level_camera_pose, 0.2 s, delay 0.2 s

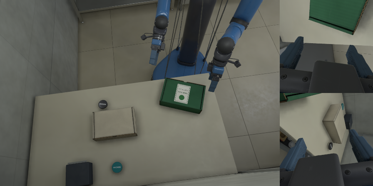R 10 988 607, -23 47 -85, -12 -88 -45, 94. L 314 986 465, -11 89 -43, 23 45 86, 93. Base. Camera 1159, -6 92 39, 100 7 0
R502747402477547415488412455094 L579746366489589457523545586093 B500500500

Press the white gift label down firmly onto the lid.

done
